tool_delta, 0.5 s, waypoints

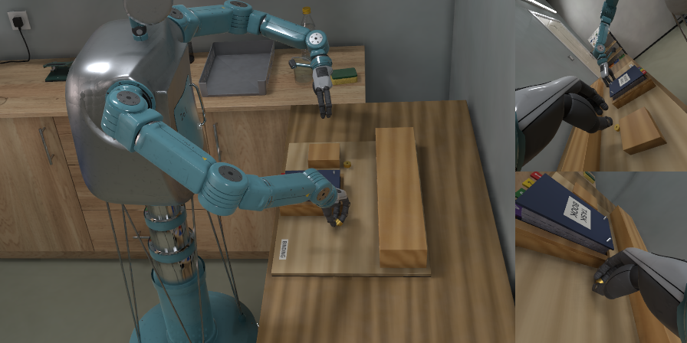R 81 1266 1515, 0 100 0, 59 0 80, 10, tips 15 43 124, 24 65 125, 5 71 125. L 86 1136 1871, 3 94 -34, -9 34 94, 15, tips 15 -32 125, 21 -61 125, 4 -61 125. Base. Camera 2138, -6 58 81, 99 10 0

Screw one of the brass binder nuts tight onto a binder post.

R500500500500500500528t500481500i500512501m500509500 L500500500500500500501t500500500i500499500m501501499 B500500500
